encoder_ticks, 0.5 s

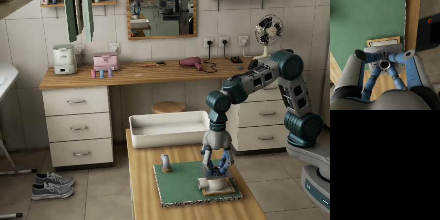R joints 64 -68 15 103 0 62 -116, 503 -126 919, 0 0 -100, -50 86 0, 35, tips 0 -28 157, 27 0 156, 0 27 156, -29 0 156. Torso joints 530. Base. Camera 1031 1135 1675, -24 -90 -36, -96 26 -3
2780,1276,2219,3224,2045,2748,723,35,0,-28,157,27,0,156,0,27,156,-29,0,156,530,0,0,2048

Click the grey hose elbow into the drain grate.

2761,1323,2210,3163,2044,2818,767,62,0,-41,158,40,0,158,0,41,158,-41,0,158,530,0,0,2048
